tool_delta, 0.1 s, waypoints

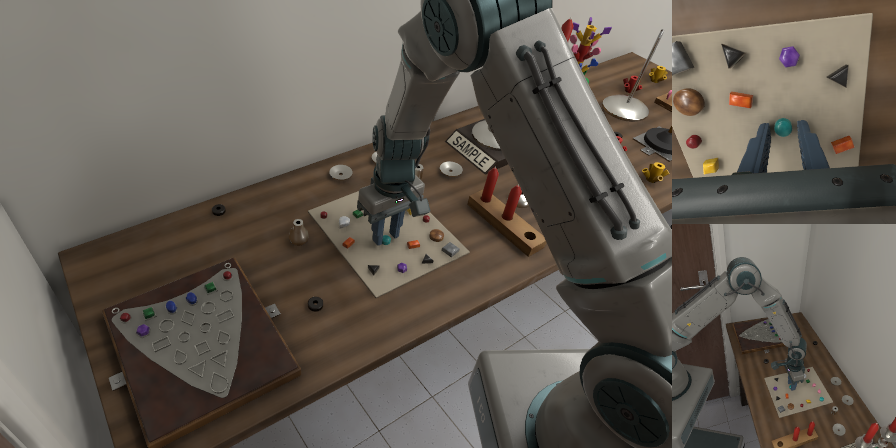R 110 720 683, 0 100 0, -87 0 -50, 28. Base. Camera 746, 2 71 70, 100 -2 0

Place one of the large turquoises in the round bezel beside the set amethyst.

R500500503 B500500500
